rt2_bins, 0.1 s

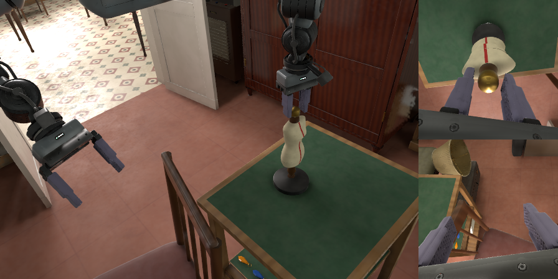R 531 -304 390, 67 30 -68, 41 -91 0, 94. L 482 234 294, 0 0 -100, -15 -99 0, 39. Base. Camera 1032 -280 820, -71 31 -63, 49 86 -12

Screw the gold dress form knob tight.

0 128 128 128 128 128 128 0 128 128 129 128 128 169 149 128 128 128
